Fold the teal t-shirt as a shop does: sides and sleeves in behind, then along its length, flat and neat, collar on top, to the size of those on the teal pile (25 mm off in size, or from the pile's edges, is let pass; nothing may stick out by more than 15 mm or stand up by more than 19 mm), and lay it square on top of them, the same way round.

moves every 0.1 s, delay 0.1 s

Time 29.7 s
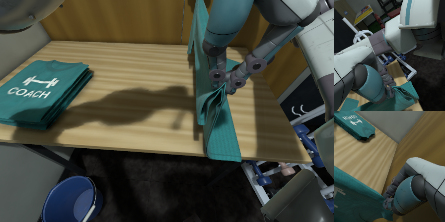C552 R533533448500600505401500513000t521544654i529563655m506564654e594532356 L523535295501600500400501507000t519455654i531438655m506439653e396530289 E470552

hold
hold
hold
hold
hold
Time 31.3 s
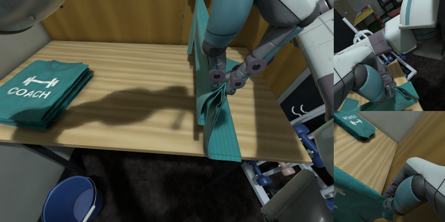C552 R533535448500600505401500513000t521544654i529563655m506564654e595533356 L523537295501600500400501507000t519455654i531438655m506439653e395531289 E470552

R499514500 L499514500
R498514500 L498514500
R497515500 L497515499
R494514500500499499500 L495514499500500498500
R491513501500499497500 L492513500500500496500e487516490
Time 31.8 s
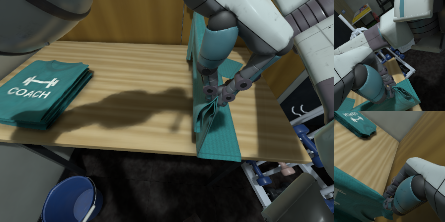C552 R532542448501600505401500512000t521544654i529563655m506564654e596537355 L522545295500600500400500508000t519455654i531438655m506439653e393537287 E470552

R485512501499500496500 L485512501500500494500
R479511501499500495500 L479511501500500493500
R476511502500500494500 L476511502499500493500
R476511502500500494500e484498504 L476512502499500493500
R479513502500500495500e486498504 L478514502499500494500
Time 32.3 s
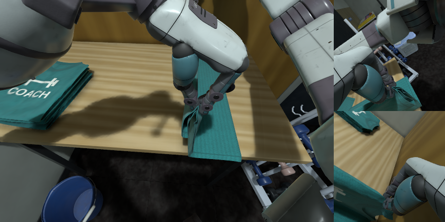C552 R523549449509599504401509512000t521544654i529563655m506564654e588537358 L513551296512599499401512508000t519454654i531438655m506439653e382552276 E470552

R480513501500500495500 L480514502499500494500
R481515501500500495500 L480515502499500494500
R480516502500500495500 L479516502500500494500
R480516502500500495500 L480516501500500494500
R481514501500500496500 L481515501499500494500
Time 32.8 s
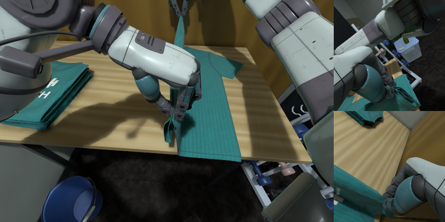C552 R512557450519598504402519512000t521544654i529563655m506564654e579538360 L502559297524597499403524508000t519454654i531438655m506438653e373568261 E470552

R482514501500500496500 L482515501499500495500
R483514501500500496500 L483514502500500496500e489517475
R483513501500500497500 L483513502500500496500e490514476
R484512501500500497500 L484513501499500496500
R485513501500500497500 L485513501499500497500
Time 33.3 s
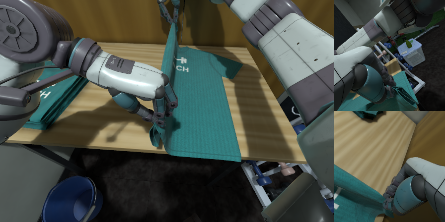C552 R503565450526597503404525512000t521544654i529563655m506564654e571539361 L492567298533594498406533507000t519454654i531438655m506438653e368578248 E470552

R487511501500500498500 L486511501500500497500
R488510501501500498500 L488510501500500497500
R490508501501500498500 L490509501
R491507500500499498500 L491508501499500499500
R493506500 L492506501500500498500
